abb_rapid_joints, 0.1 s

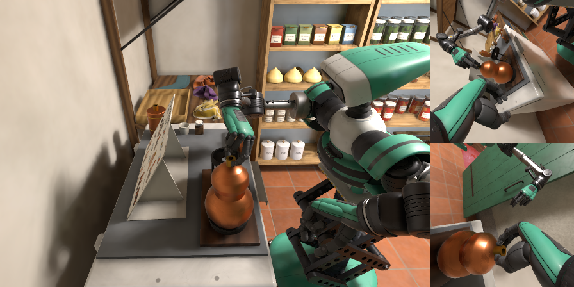R joints 101 6 -49 74 -86 88 125, 512 115 1120, 34 19 -92, -45 89 2, 17, tips 15 29 124, 24 60 125, 6 63 126, -10 43 56, -22 42 51. L joints 75 107 -37 110 136 -79 -78, 402 385 1092, 42 5 -91, -13 99 0, 22, tips 15 -28 124, 24 -65 125, 7 -65 125, -10 -40 66, -21 -39 60. Torso joints 179. Base. Camera 654 693 1564, -13 -82 -55, -99 16 0
T_ROB_R: MoveAbsJ [101.2,6.0,-49.4,74.4,-85.8,88.3,125.0], vmax, fine, tool0;
T_ROB_R: g_MoveTo 17.5;
T_ROB_R: Set_thumb [14.7,28.9,124.0];
T_ROB_R: Set_index [23.5,59.9,124.8];
T_ROB_R: Set_middle [5.8,62.9,125.6];
T_ROB_R: Set_ring [-10.4,43.1,56.2];
T_ROB_R: Set_little [-21.9,41.6,50.8];
T_ROB_L: MoveAbsJ [75.4,106.7,-37.2,110.1,136.3,-79.0,-77.8], vmax, fine, tool0;
T_ROB_L: g_MoveTo 21.5;
T_ROB_L: Set_thumb [14.8,-28.4,124.2];
T_ROB_L: Set_index [23.7,-65.0,125.4];
T_ROB_L: Set_middle [6.7,-64.9,125.4];
T_ROB_L: Set_ring [-9.8,-40.2,65.8];
T_ROB_L: Set_little [-21.0,-39.0,59.6];
Set_torso [179.0];
Set_base [0.0,0.0,0.0];

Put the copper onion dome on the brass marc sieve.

T_ROB_R: MoveAbsJ [101.7,5.6,-49.4,73.5,-85.6,88.8,125.0], vmax, fine, tool0;
T_ROB_R: g_MoveTo 2.8;
T_ROB_R: Set_thumb [14.7,32.9,123.0];
T_ROB_R: Set_index [23.5,58.9,124.8];
T_ROB_R: Set_middle [5.8,59.9,124.6];
T_ROB_R: Set_ring [-10.1,43.0,56.1];
T_ROB_R: Set_little [-21.5,41.4,51.0];
T_ROB_L: g_MoveTo 21.4;
T_ROB_L: Set_thumb [14.7,-28.5,124.2];
T_ROB_L: Set_index [23.7,-64.8,125.4];
T_ROB_L: Set_ring [-9.8,-40.2,65.4];
T_ROB_L: Set_little [-21.1,-39.1,59.1];
